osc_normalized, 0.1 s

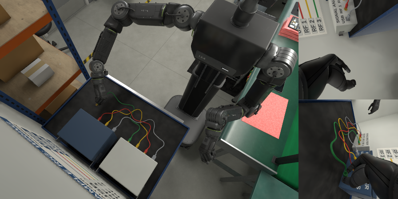R 524 -420 65, 57 -15 -81, 24 97 -2, 3, tips 13 28 104, 13 48 105, 5 38 52, -8 36 47, -18 35 43. L 466 208 135, 35 74 -57, -91 42 0, 13, tips 13 -21 104, 12 -57 106, 5 -36 62, -8 -33 56, -18 -33 49. Base. Camera 714 20 958, -37 -23 -90, -57 82 3

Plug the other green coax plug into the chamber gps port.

[0.041, 0.011, -0.006, 0.002, -0.071, 0.073, 1.00, 0.000, 0.010, -0.006, 0.001, -0.013, -0.003, 0.000, 0.000, 0.000, 0.000, 0.000, 0.000, 0.000, 0.000, 0.000, 0.000, 0.000, 0.000, 0.000, 0.000, 0.000, 0.69, 0.000, 0.000, 0.000, 0.000, 0.000, 0.000, 0.000, 0.000, 0.000, 0.000, 0.000, 0.000, 0.000, 0.000, 0.000, 0.000, 0.000, 0.000]
